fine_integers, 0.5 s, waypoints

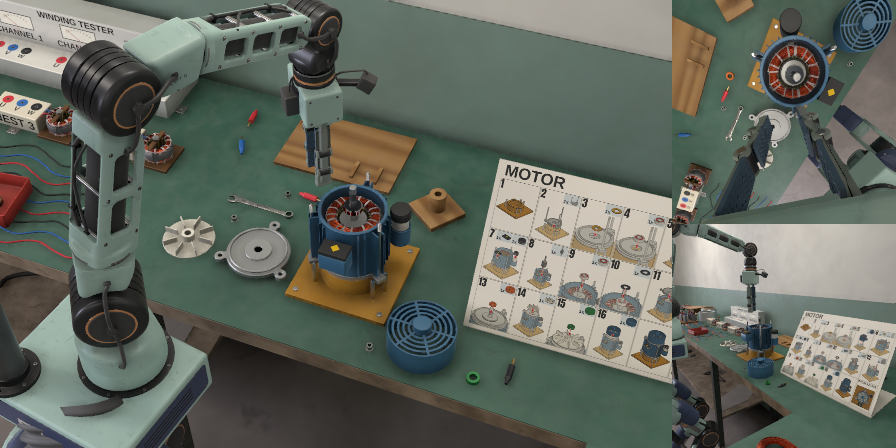R 428 -112 260, 0 0 -100, -66 -75 0, 38. Camera -557 -752 1358, 58 36 -73, 51 -86 -2
42811,-11214,25996,-29381,11107,-16,3801

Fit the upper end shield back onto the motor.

39759,-339,20688,-28336,13490,-4,10066
